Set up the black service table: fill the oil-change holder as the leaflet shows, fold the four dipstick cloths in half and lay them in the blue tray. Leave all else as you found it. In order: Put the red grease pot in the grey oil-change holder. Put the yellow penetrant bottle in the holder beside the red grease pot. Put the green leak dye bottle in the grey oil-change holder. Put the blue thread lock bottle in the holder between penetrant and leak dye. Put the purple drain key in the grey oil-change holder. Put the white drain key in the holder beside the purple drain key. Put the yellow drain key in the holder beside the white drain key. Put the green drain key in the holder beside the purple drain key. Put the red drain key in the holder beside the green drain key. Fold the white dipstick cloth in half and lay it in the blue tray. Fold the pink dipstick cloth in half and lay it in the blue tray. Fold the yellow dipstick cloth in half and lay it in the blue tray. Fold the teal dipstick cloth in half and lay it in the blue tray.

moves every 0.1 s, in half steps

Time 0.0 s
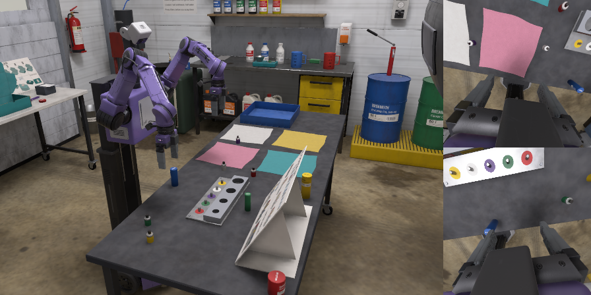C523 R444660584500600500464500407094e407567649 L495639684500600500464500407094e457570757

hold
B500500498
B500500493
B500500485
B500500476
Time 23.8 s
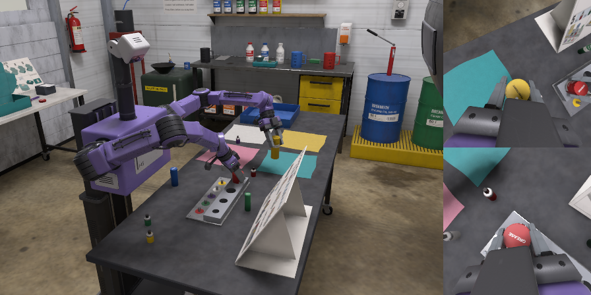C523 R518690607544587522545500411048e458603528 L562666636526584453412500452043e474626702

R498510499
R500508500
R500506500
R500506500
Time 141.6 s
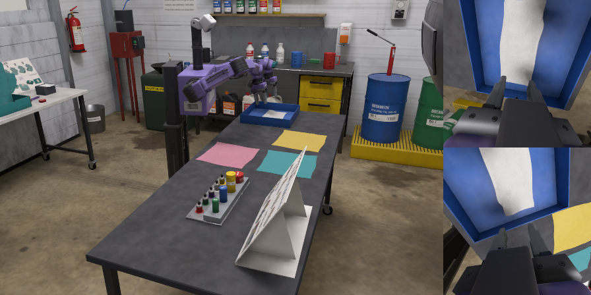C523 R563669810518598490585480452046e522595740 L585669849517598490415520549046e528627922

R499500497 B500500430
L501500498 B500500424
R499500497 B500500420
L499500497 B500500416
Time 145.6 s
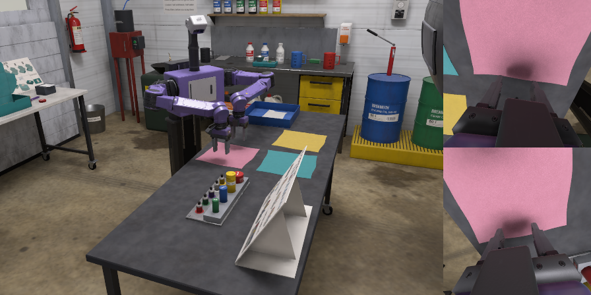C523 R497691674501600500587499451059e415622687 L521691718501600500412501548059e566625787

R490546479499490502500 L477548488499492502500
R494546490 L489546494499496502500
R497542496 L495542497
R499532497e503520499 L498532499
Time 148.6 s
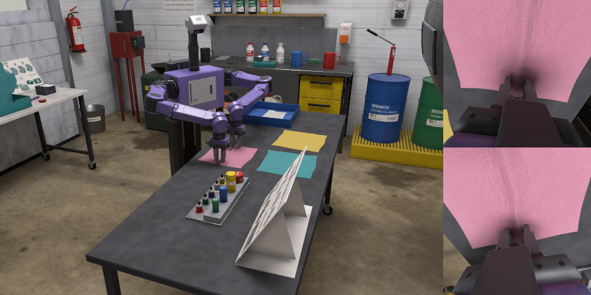C523 R495702672500600500589500455028e415627687 L518702716500600500411500545029e564630784

hold
R501506498500500500493 L501508498500500500494
hold
R503506499502500501494 L503506499502500501493
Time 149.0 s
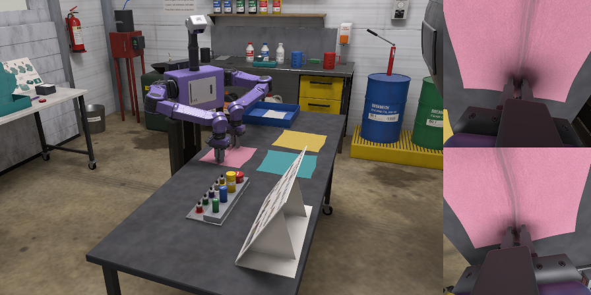C523 R495702672500600499589500455016e415627687 L518702716500600500411500545017e564630784

R503508499
R501508498501500498494 L500506500500500500495
R501506498501500498494 L500508500500500500495
hold
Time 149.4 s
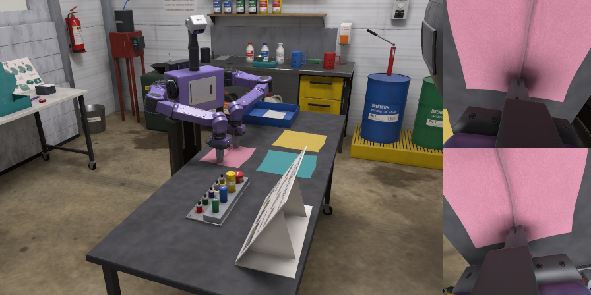C523 R496702671500600500589500455003e415627687 L518702716500600500411500545003e564630784

L500506500
R500508500
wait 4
R500506500
hold
hold
R500508500
hold
hold
R500506500
hold
R500508500
hold
hold
R500506500
hold
hold
R500508500
hold
hold
R500506500
hold
hold
R500508500
hold
hold
R500506500
hold
L500508500
R500508500
L500506500
hold
hold
R500506500
hold
hold
R500508500
hold
hold
R500506500
hold
hold
R500508500
hold
hold
R500506500
hold
hold
R500502500 L500502500
R500496500 L500496500
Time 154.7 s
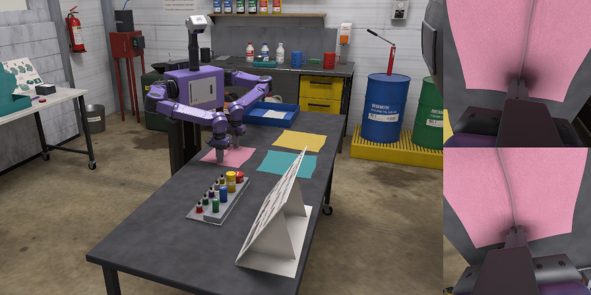C523 R496701671500600500589500455002e415627687 L518702716500600500411500545003e564630784

R500484500 L500484500
R500470500 L500468500
R500454500 L500454500499500502500
R500446500 L500446500e505476507
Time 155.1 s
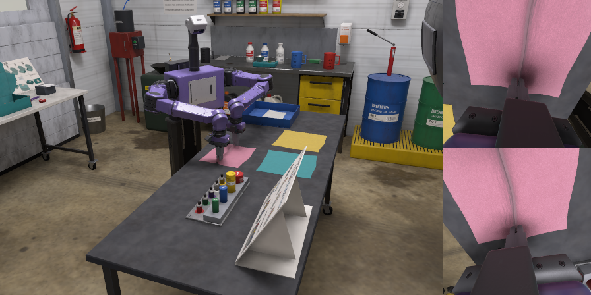C523 R495698671500600500589500455002e415625687 L518698716500600500411500545003e564627784

R500436500 L500438500e503472506
R500430500 L502430501e502466505
R500422500 L502422501e498456504
R500416500 L500416500e497454505
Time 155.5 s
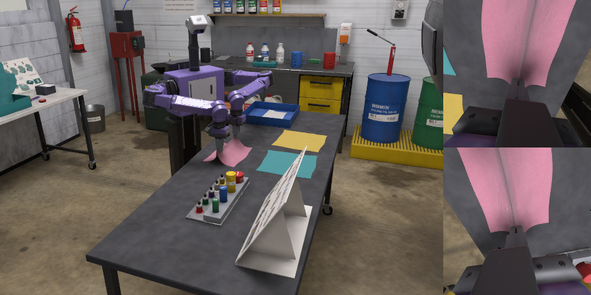C523 R496687671501600500589500455002e414620688 L518687716499600500411500545003e565622785

R500414500 L500414500e495454504
R500412500 L500412500e495454506
R500412500 L500412500e494452508
R500412500 L500412500e490452506
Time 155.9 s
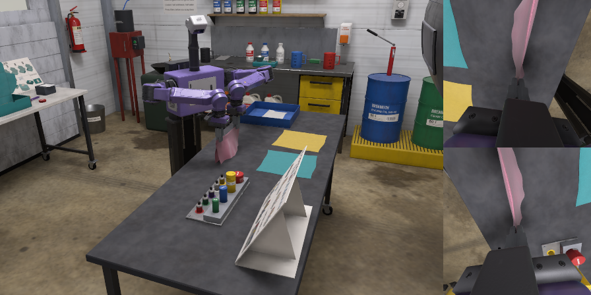C523 R496671671500600500589500455002e413614689 L518671716499600500411500545003e564615787

R500410500 L500410500e488452505
R500412500 L500412500e487454504
R500418500 L500418500e487458504
R500428500 L500428500
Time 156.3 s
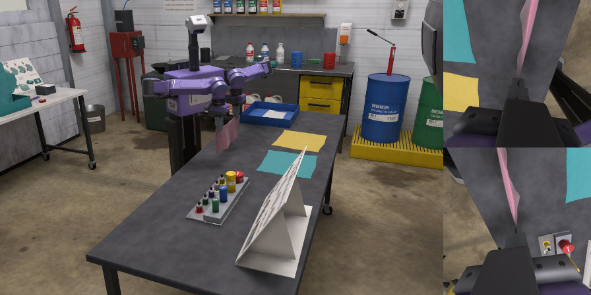C523 R496657671500600500589500455002e414608690 L518657716499600500411500545003e562607788

R500444500 L500444500
R500462500 L500462500
R500480500499500502500 L502480501
hold
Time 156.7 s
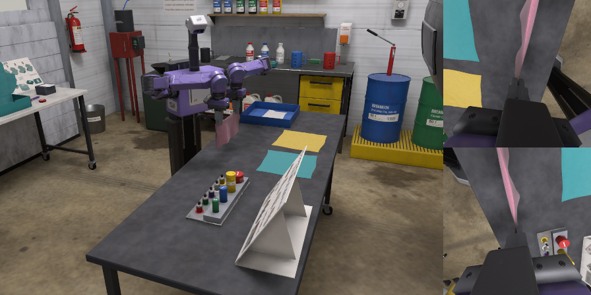C523 R496651671500600500589500455002e414604691 L518651716500600500411500545003e560603788

hold
L500500500
hold
hold
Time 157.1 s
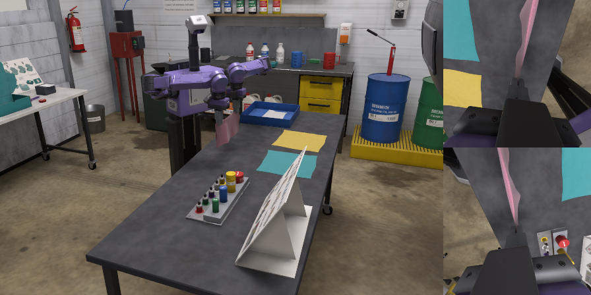C523 R496651671500600500589500455002e415604692 L518651716499600500411500545003e560603788

hold
hold
hold
hold
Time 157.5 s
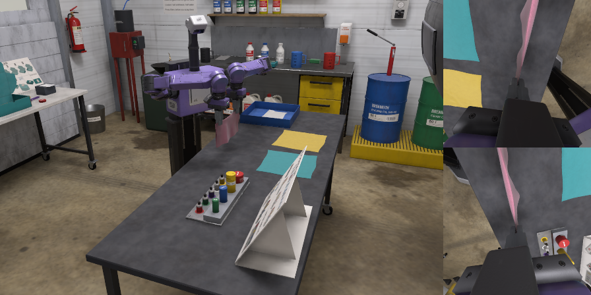C523 R496651671500600500589500455002e415604692 L518651716499600500411500545003e560603788

hold
B500500505
B500500515
B500500528
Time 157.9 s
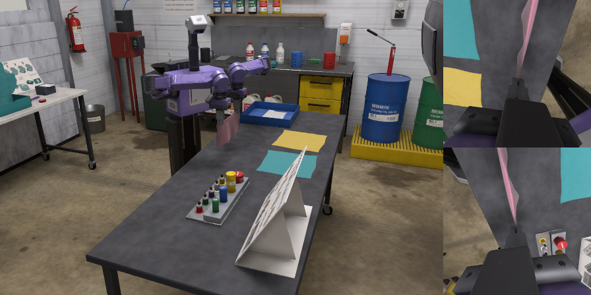C523 R499651672500600500590500457002e416604691 L520651717500600500409500543003e561603790

R504500502 L503500504 B500500540
R505500503500498500500 B500500550
L503500504 B500500559
R504498502 B500500566
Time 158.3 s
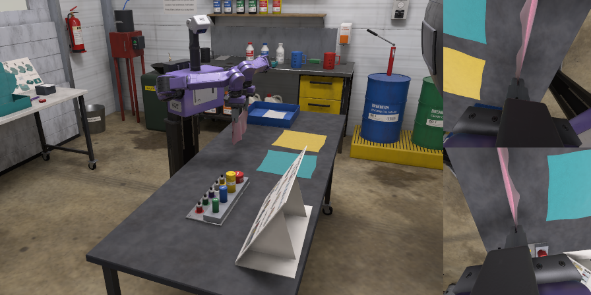C523 R516651679500600500595500469002e433604688 L531651727500600500405500531003e563603804

B500500573
B500500579
L503498504 B500500583
R501500503 B500500585
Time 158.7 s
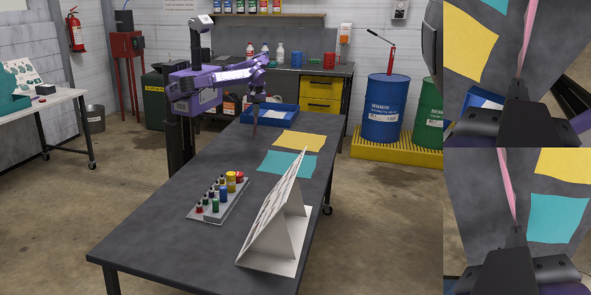C523 R546651699500600500600500493002e460604686 L550651749499600500400499507003e562603829

B500500586
B500500585
B500500582
B500500577
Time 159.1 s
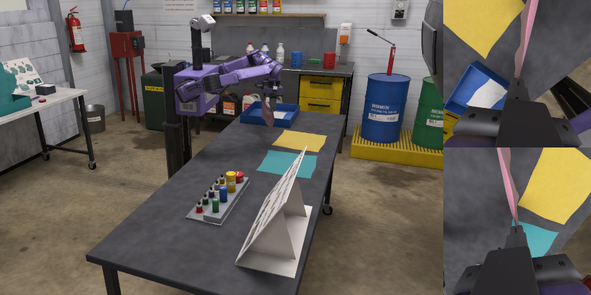C523 R567651721500600500599500514002e489604692 L560651771499600500401499486003e554603854

L498500499 B500500572
B500500564
B500500555
R499498497 L499500497 B500500545
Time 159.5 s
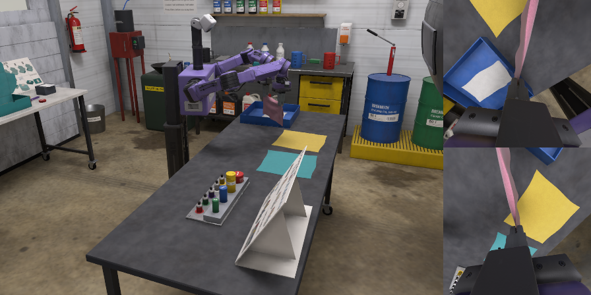C523 R583651746500600500594500534002e510604701 L566651793500600499406499467003e544603872

B500500535
R497498496 B500500524
R497500496 L499500497 B500500512
R497500496
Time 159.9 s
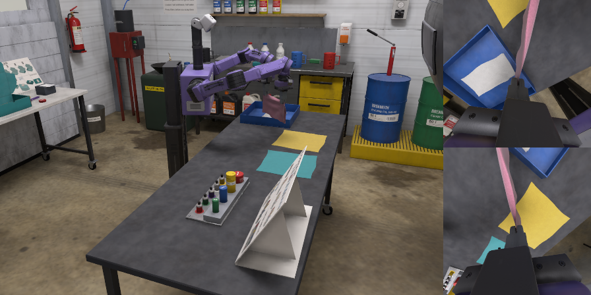C523 R586651754500600500592500539002e518604706 L567651800500600499408499461003e540603879

hold
R499500497
hold
hold
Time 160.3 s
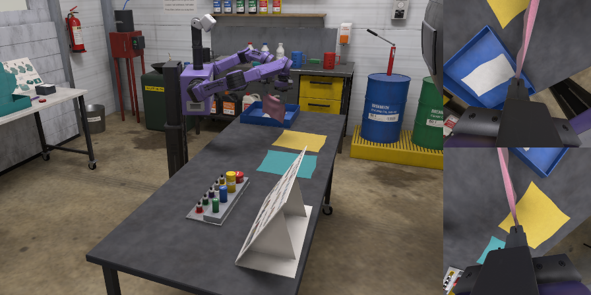C523 R586651753500600500592500539002e518604705 L567651800500600500408500461003e540603879

hold
hold
hold
hold
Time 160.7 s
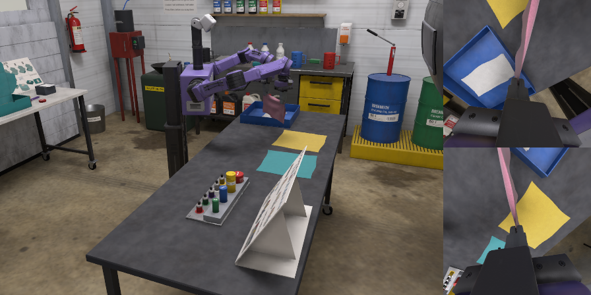C523 R586651753500600500592500539002e518604705 L567651800500600500408500461003e540603879

hold
R495500509500504500500 L499500511500504500500
R487500520500508500500 L499500524500508500500
R474498541500516500500 L497498550500514500500
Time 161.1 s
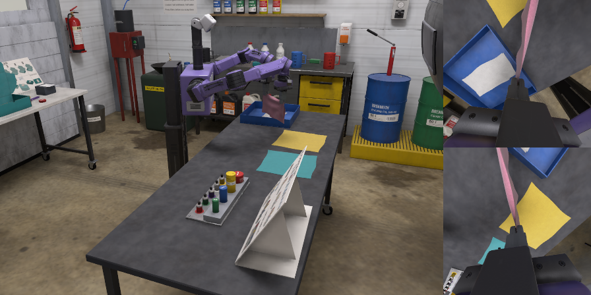C523 R586651754500600500593500537002e518604705 L567651801500600500407500463003e540603880

R462498561500520500500 L495498574500520500500
R454498575500524500500 L494498589500524500500e487516581
R450498584500526500500 L493498596500526500500e484520584
R450498584500528500500 L494500594502526501500e480522582
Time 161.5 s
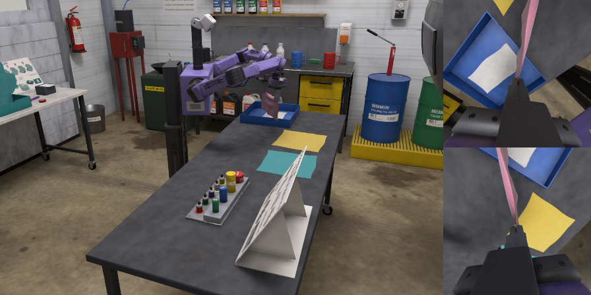C523 R579651765500600500597500526002e518600708 L566651813500600499403500474003e538605892

R448498583500528500500 L495500592502526501500e475520579
R448498583500526500500 L495498592502526501500e471520577
R447498585502526501500 L495498592502526501500e468522576
R449498586502526501500 L493498591500528500500
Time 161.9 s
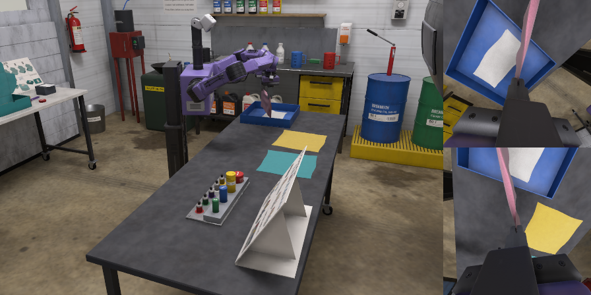C523 R570650780500600500600500509002e518595713 L565650830500600500400500491003e533608905

R448500588502526501500e510474546 L493500591502528501500
R449500589500526500500e510472550 L494500589502526501500
R449498589500526500500e509472556 L495498588503526499500
R449498589500526500500e505470559 L496498586500526500500
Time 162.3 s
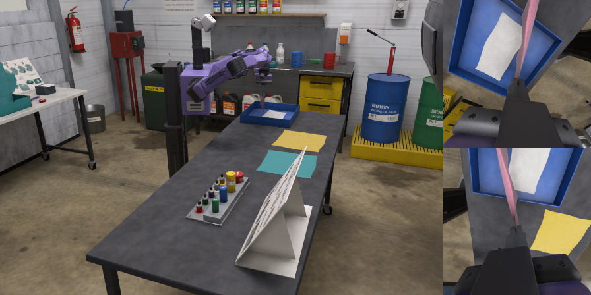C523 R562650795500600500600500494002e520590721 L565650845500600500400500506003e527612916

R449498590500528500500e503470564 L496498586500526500500
R448498592502528501500 L494498585500526500500
R448498592502526501500 L494500585502526501500
R450500591502526501500 L493500582502526501500
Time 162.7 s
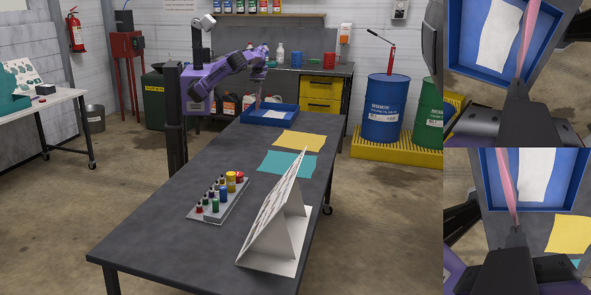C523 R553650810500600500598500479002e520585732 L564650858500600500402500520003e519615925

R451502590500524500500 L494502580502526501500
R454506584500524500500e499482572 L494504573500524500500
R458510577502522501500 L495510567500522500500
R464520560501516503500 L493520553502516501500
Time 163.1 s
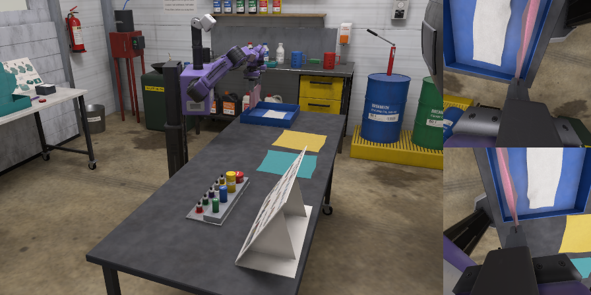C523 R547651822500600500595500468002e519582744 L563651869500600500405500532003e512618932

R472530544503512504500 L494530537501512503500e477526518
R481540528 L492540523503508504500
R487548516503504504500 L495546513
R491548509 L494548508503502504500
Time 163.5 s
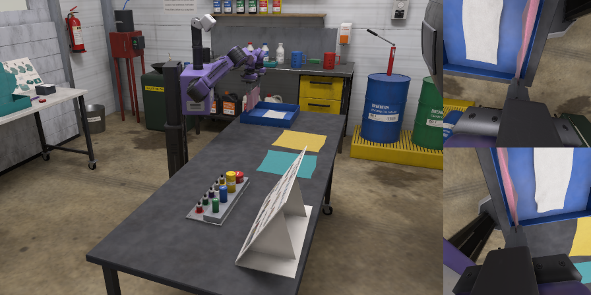C523 R543657828498600501593502462002e521582749 L562657875498600501407498538003e508622934

R494544503501502503500 L495546504
R495534502501500503500 L495536502
R497524501 L497524501
R498514499
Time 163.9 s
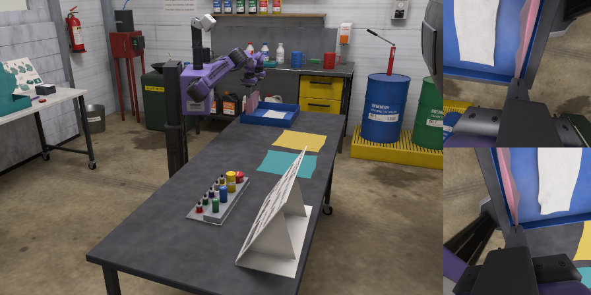C523 R542663829497600501593503462002e522584750 L561663875497600501407497538003e507624935

L500506500
hold
R500500500
hold
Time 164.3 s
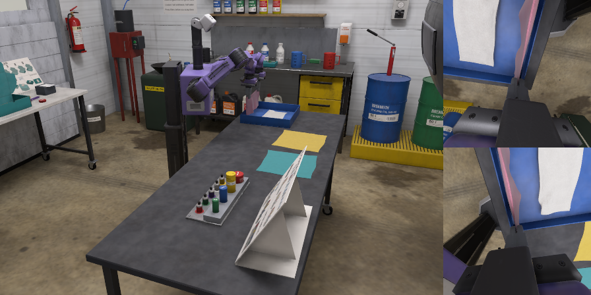C523 R542664829497600501593503462002e522585750 L561664875497600501407497538003e507625935

hold
hold
hold
hold
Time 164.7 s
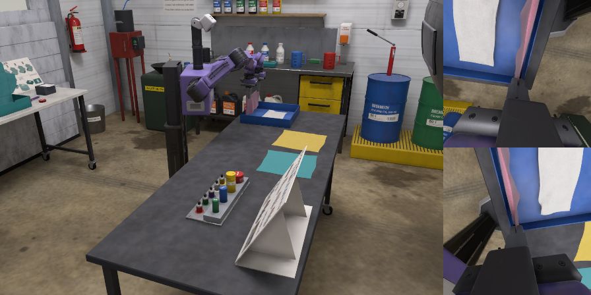C523 R542664829497600501593503462002e522585750 L561664875497600501407497538003e507625935

hold
hold
hold
R500506500502502501500 L498504499501500503500
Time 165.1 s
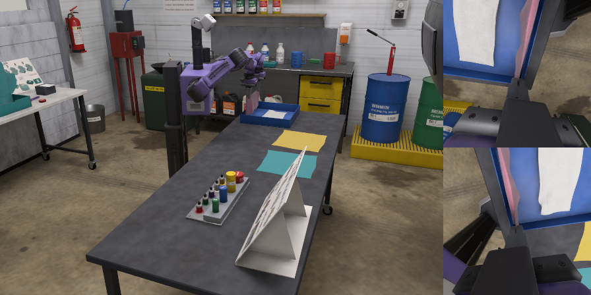C523 R542664829497600501593503462002e522585750 L561664875497600501407497538003e507625935

R500514500 L500512500503502504500
R504528497503502506500e517524493 L504526497503502506500
R507540495504500509500 L508540497504502509500
R514546494506500514500 L514546494504500513500
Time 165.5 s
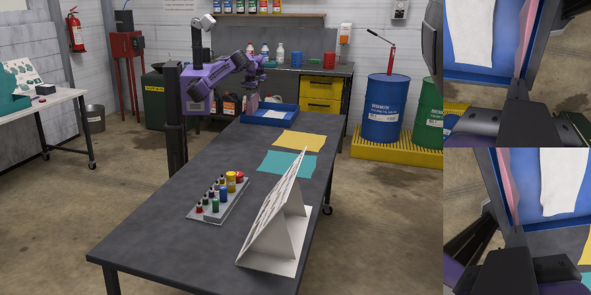C523 R543668828494600503592507462002e524587750 L562668875493600503408493538003e509625934

R522546491507500517500 L521546490505500516500
R529542488507500517500 L527542487507500517500
R532538485509500518500 L532538485509500518500
R535538484508500520500 L535536484508500520500
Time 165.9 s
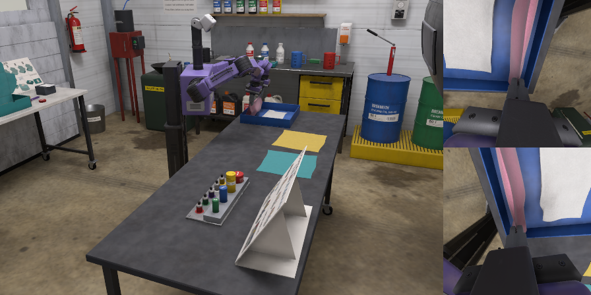C523 R547675827484598507591518462002e529595748 L566675873483598507409482538003e516626930

R538536484510500521500 L538536484510500521500e559512452
R538538484508500520500 L537538485510500521500e554514452
R538538484508500520500 L537538485508500520500
R537536485508500520500 L537536485508500520500
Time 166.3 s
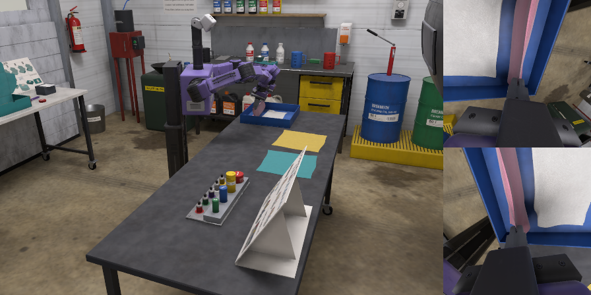C523 R553681824472595511588530463002e533603745 L572681870472595511412469537003e525628922

R537534485510500521500 L536534483508500520500
R537532485510500521500e518564496 L538532484510500521500
R538530484511500522500e516562499 L538528484510500521500
R538526484510500523500e512558504 L538526484510500521500
